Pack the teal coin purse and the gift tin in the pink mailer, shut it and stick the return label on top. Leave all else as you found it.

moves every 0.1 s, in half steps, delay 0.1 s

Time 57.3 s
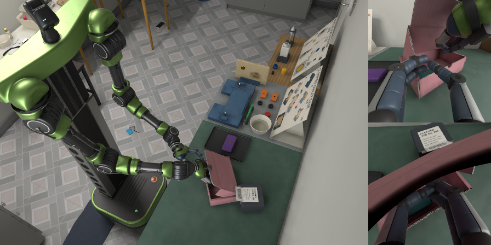C554 R511853415567571479469500405000t500500638i512499645m488491641e383801420 L492852443587502451451506413000t500505645i512491647m488490646e389808527

Rt500493503i500499499m500507503 Li500505500m500505500
Rt500488505i500504501m500511505 Lm500504500
Lt500496498i500504498m500503499
Rt500489504m500511506 Lt500488494i500510495m500508496
Rt500489504m500511505 Lt500480488i500516491m500514492
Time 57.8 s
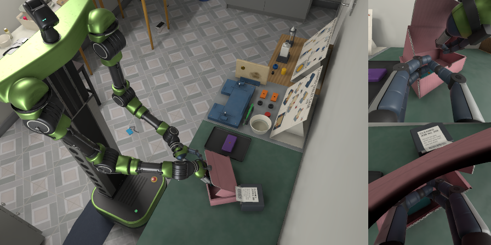C554 R511853415567571478469500405000t500498639i512502646m488493642e383801420 L492852443587502451451506413000t500503645i512496646m488495646e389808527

Rt500488504i500501501m500511505 Lt500484490i500513493m500512494
Rm500512505 L500498500500498500500t500490493i500509495m500507496
L501496502499494503500t500507500i500494500m500494500
L501492504500488506500t500523502i500480501m500482501
Rt500488504m500513506 L504488505499484509500t500523502m500477502
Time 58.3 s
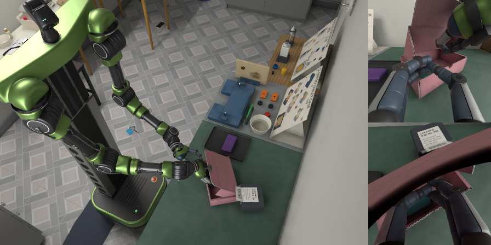C554 R511853415567571478469500405000t500496639i512503647m488493641e383801420 L492852443589504454454505411000t500508643i512491645m488490645e388808527

Rt500488503 L504486507499478511500t500521502i500481501m500482502
Rm500514506 L507484508500476513500
Ri500500499 L506484506499476511500
Rt500488504 L506486506499480509500t500501500i500499500m500499500
Rt500486505i500502500m500517507 L504490505501484508500
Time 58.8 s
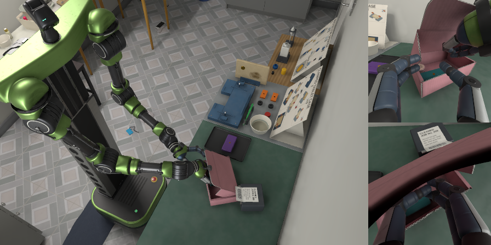C554 R511853415567571478469500405000t500495638i512503646m488492641e383801420 L494849445594511469468501405039t500529645i512473646m488473647e387808530

Ri500502501 L503494503500488506500
L509494503499492504500
Rt500492503m500507503 L523496505501494502500
Rt500496501 L534498506501496502500
Rt500493501m500499500 L542500507501496502500
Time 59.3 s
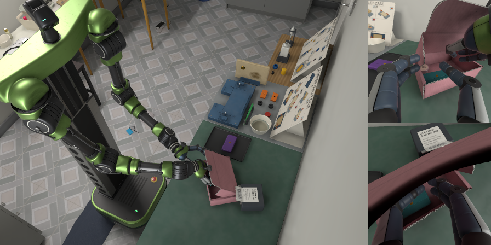C554 R511853415567571478469500405009t500480644i512505647m488508648e383801420 L497848446596514475474501403038t500528645i512473646m488473647e388808529

Rt500506497i500491496m500490495 L546498506499496503500
Rt500518492i500484491m500482490 L547498507499496503500
Rt500525488i500480488m500479488 L544498506501496502500
Rt500518492i500487492m500486492 L538500506501496502500m500501500
Rt500510496i500491495m500492496 L527500506t500496500i500504500m500505500
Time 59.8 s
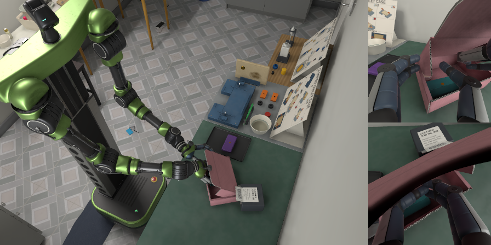C554 R511853415567571478469500405000t500491639i512495642m488495641e383801420 L507848447596515477477500403038t500528645i512473646m488473647e392808525

Rt500503500i500496499m500497499
Rt500498502i500501501m500501501 Lt500496500i500504500m500505500
Rt500492503i500505502m500505503 L501498502t500496500i500504500m500505500
Rt500490504i500507503m500507504 Lt500496500i500504500m500505500
Rt500492503m500506503 Lt500496500i500504500m500505500
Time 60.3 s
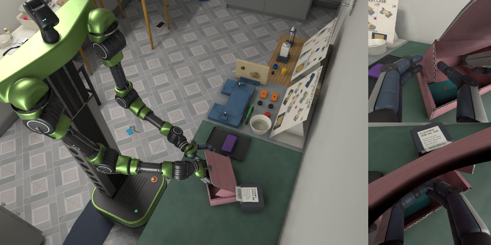C554 R511853415567571478469500405000t500484643i512499644m488500645e383801420 L509848448596516478478500403025t500522645i512479646m488480647e393808524

Rt500502500i500499500m500499500 Lt500496500i500504500m500505500
Rt500515494i500489495m500489494 Lt500496500i500504500m500505500
Rt500524488i500482490m500482489 Lt500496500i500504500m500505500
Rt500519490 Lt500496500i500504500m500505500
Rt500511495i500491495m500491495 Lt500496500i500504500m500505500
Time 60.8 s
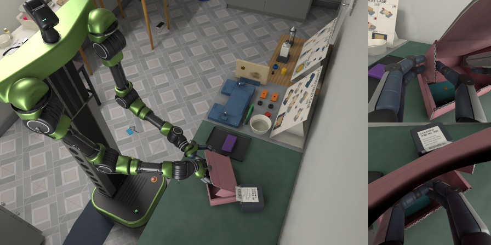C554 R511853415567571478469500405000t500491640i512495643m488495642e383801420 L509848448596516478478500403013t500516645i512485646m488488647e393808524

Rt500504499i500496498m500497499 Lt500496500i500504500m500505500
Rt500498501i500501500m500501501 Lt500496500i500504500m500505500
Rt500493503i500506502m500506502 Lt500496500i500504500m500501499
Rt500491504i500507503m500507503 Lt500496500i500504500m500500499
Lt500496500i500504500
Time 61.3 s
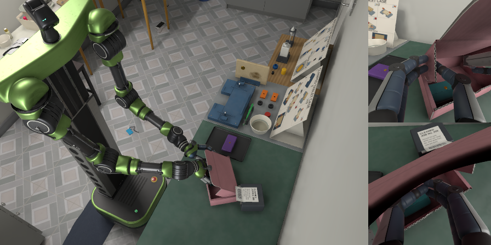C554 R511853415567571478469500405000t500485643i512500645m488500645e383801420 L509848448596516478478500403003t500511645i512490647m488490647e393808524

Rt500501500i500499500m500499500 Lt500501500i500501500m500501500
Rt500514494i500490495m500490495 Lt500491495i500508496m500509496
Rt500523488i500482490m500482490 Lt500481489i500516492m500517492
Rt500519490i500485491m500485491 Lt500475485i500521489m500522489
R497502499t500512494i500490494m500490494 Lm500520490
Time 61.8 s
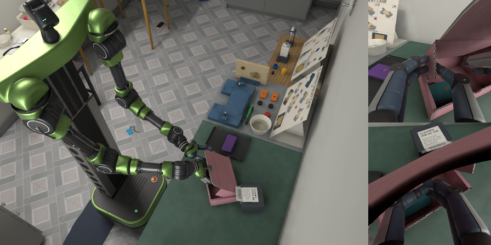C554 R511853415567571478469500405000t500492640i512496643m488496643e383801420 L509848448596516478478500402000t500508644i512492646m488493645e394808524

R485496501t500507497i500497497m500497497 Li500519490
R470490499500498500500t500499502i500509502m500509502
R454486496500494494500t500485505i500525504m500526504
R441490488497490486500t500479505i500530504m500530504
R430496479497486478500
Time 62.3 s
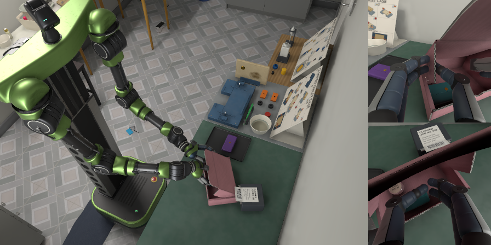C554 R505851414569570480472501404019t500480644i512516646m488516646e376803420 L509848448596516478478500402000t500508644i512493645m488493645e393808524

R425502472496482470500
R435504465497480465500t500497500i500504500m500504500
R454502457496478463500
R481498449494476462500
R504496444494476462500t500501500m500499499
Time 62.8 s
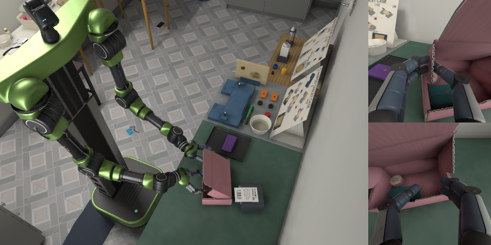C554 R493852406585551490487503401040t500471645i512528647m488528647e362807419 L509848448596516478478500403000t500507643i512493645m488493646e393808524

R522492440494476462500
R530490439495478461500
R530490446495480466500
R525490456497484472500
R516492471498490482500
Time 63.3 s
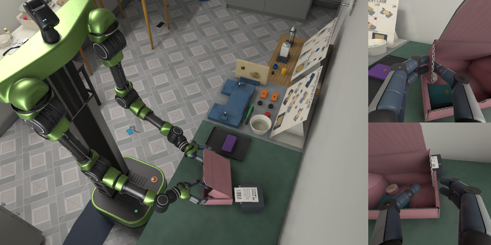C554 R499850395596527504503501400038t500472645i512527647m488527646e374803411 L509848448596516478478500402000t500507643i512493645m488493646e393808524

hold
Lt500478487
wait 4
R501498502
hold
hold
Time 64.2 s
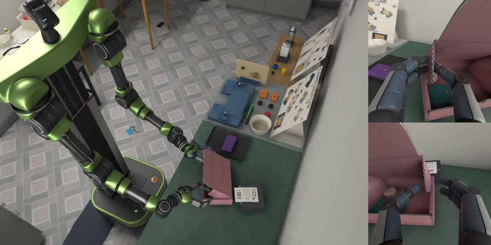C554 R501849393597523505505500400038t500472645i512527647m488527646e376802409 L509848448596516478478500402000t500507643i512493645m488493646e393808524

hold
R475498502494498502500t500503500i500496499m500498500
R449498505489496504500m500499500
R417492511479494505500t500511497i500490497m500492498
R403484518471492508500t500501500i500499500m500500501
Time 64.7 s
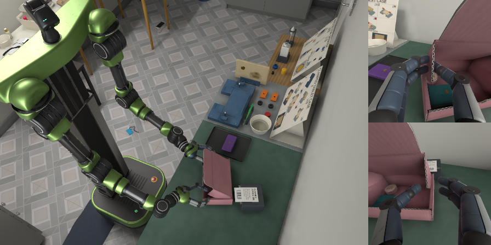C554 R494849394597526506507495400030t500476645i512522646m488524646e370804411 L509848448596516478478500402000t500507643i512493645m488493646e393808524

R408474527463490510500t500508498i500494499m500494499
R422466532460488512500t500497501i500503501m500501501 L496498501
R439460538456488513500t500497501i500502501 L492498501500506500500
R448456541456486515500 L487500500500512500500
R453454541456486515500t500498501 L483500499500516500500
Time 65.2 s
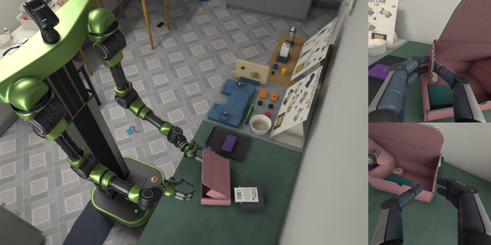C554 R478843400593535505517467407029t500477645i512522646m488523646e352808421 L508848448596516476475500403000t500507643i512493645m488493646e393808524

R453454543456486513500 L480500498500518500500t500479488i500519490m500520490
R453456543456488513500 L480500498500520500500
R455456543456488513500 L480498498500520500500
R456456540456488513500 L480498498498520501500
R462456538456486513500 L480498498498518501500
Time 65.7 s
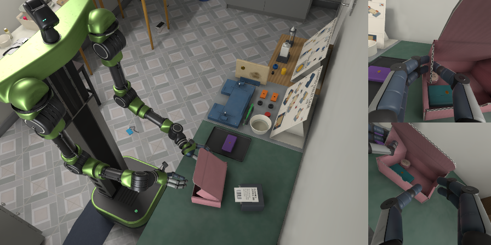C554 R468834409589545500529442424030t500476645i512522646m488523646e343808425 L504848447591516463462500407000t500507643i512493645m488493646e391808525

R468458536456486515500 L480498498500518500500
R473458532456488515500 L480500498500518500500
R480458530456488515500 L480500498500520500500
R486458526456488513500 L480500498500520500500
R495458523456488513500 L480500498500518500500
